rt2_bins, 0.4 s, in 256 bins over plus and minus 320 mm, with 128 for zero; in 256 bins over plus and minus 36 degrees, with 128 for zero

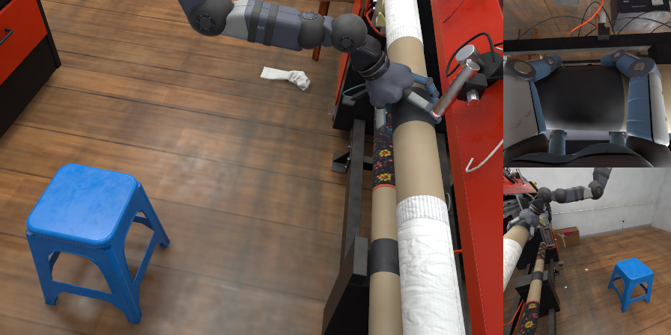R 580 4 1020, 73 -2 -68, 51 67 53, 88, tips 0 -59 146, 48 -11 145, -6 45 146, -46 13 145. Base. Camera 340 -761 1658, -9 65 -76, 98 20 5

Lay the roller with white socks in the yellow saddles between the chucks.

0 128 127 124 126 128 126 131 128 128 128 128 129 128 128 128 128 128 128 128 128 128 128
